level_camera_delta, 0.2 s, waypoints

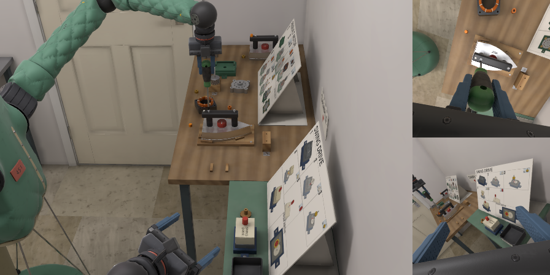R -70 834 758, 58 22 78, 73 27 -63, 110. L -43 862 1554, -1 100 3, 100 1 1, 31. Base. Camera 1151, -3 60 80, 100 5 0

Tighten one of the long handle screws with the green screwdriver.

R500500500500500500500 L500501502500500500490 B500500500
